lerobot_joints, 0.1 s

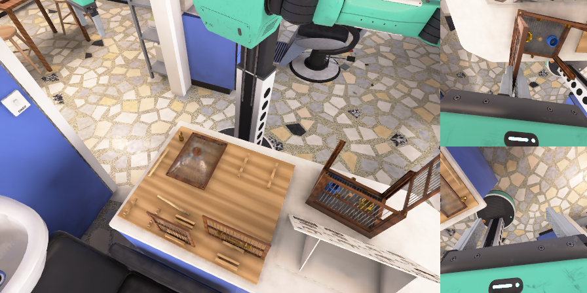R joints 105 69 -91 119 -79 98 -130, 475 -347 468, 0 0 -100, 0 -100 0, 110. L joints 97 116 -93 89 85 -96 -22, 219 806 370, -6 -1 -100, 10 -99 0, 5. Torso joints 881. Base. Camera 840 585 930, -44 -39 -81, -65 76 -2
{"right_j1.pos": 104.6, "right_j2.pos": 69.4, "right_j3.pos": -91.4, "right_j4.pos": 119.0, "right_j5.pos": -79.5, "right_j6.pos": 98.2, "right_j7.pos": -129.6, "right_grip.pos": 100, "left_j1.pos": 97.2, "left_j2.pos": 116.2, "left_j3.pos": -93.3, "left_j4.pos": 88.6, "left_j5.pos": 85.5, "left_j6.pos": -96.4, "left_j7.pos": -21.8, "left_grip.pos": 5, "t1.pos": 881.3, "forward.pos": 0.0, "left.pos": 0.0, "turn_left.pos": 0.0}

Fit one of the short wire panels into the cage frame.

{"right_j1.pos": 104.6, "right_j2.pos": 69.4, "right_j3.pos": -91.4, "right_j4.pos": 119.0, "right_j5.pos": -79.5, "right_j6.pos": 98.2, "right_j7.pos": -129.6, "right_grip.pos": 100, "left_j1.pos": 96.9, "left_j2.pos": 116.3, "left_j3.pos": -96.2, "left_j4.pos": 88.6, "left_j5.pos": 85.7, "left_j6.pos": -93.2, "left_j7.pos": -21.7, "left_grip.pos": 0, "t1.pos": 881.2, "forward.pos": 0.0, "left.pos": 0.0, "turn_left.pos": 0.0}
